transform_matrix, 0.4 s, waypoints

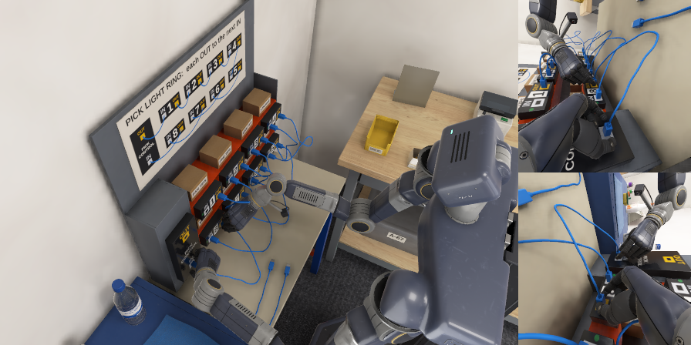R 641 -4 109, 69 5 -72, -5 100 3, 2, tips 16 36 124, 16 61 125, 7 45 63, -10 43 56, -22 42 51. L 640 180 115, 70 -3 -72, 3 100 -2, 22, tips 15 -21 125, 15 -72 125, 7 -44 74, -10 -40 66, -22 -39 60. Base. Camera 194 637 1280, 30 -58 -76, -89 -46 1
right matrix: -0.725 -0.052 0.687 0.641 -0.020 0.998 0.054 -0.004 -0.689 0.025 -0.725 0.109; gripper: 0.002; thumb: 0.016 0.036 0.124; index: 0.016 0.061 0.125; middle: 0.007 0.045 0.063; ring: -0.010 0.043 0.056; little: -0.022 0.042 0.051
left matrix: -0.718 0.030 0.696 0.640 0.011 0.999 -0.032 0.180 -0.696 -0.015 -0.718 0.115; gripper: 0.022; thumb: 0.015 -0.021 0.125; index: 0.015 -0.072 0.125; middle: 0.007 -0.044 0.074; ring: -0.010 -0.040 0.066; little: -0.022 -0.039 0.060
base: 0.000 0.000 0.000

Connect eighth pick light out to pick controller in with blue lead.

right matrix: -0.728 -0.057 0.683 0.638 -0.023 0.998 0.059 -0.003 -0.685 0.027 -0.728 0.109; gripper: 0.011; thumb: 0.016 0.028 0.123; index: 0.015 0.068 0.125; middle: 0.007 0.045 0.064; ring: -0.011 0.043 0.056
left matrix: -0.717 0.030 0.696 0.638 0.011 0.999 -0.032 0.179 -0.696 -0.015 -0.717 0.115; index: 0.014 -0.072 0.126; ring: -0.010 -0.040 0.065; little: -0.022 -0.039 0.059
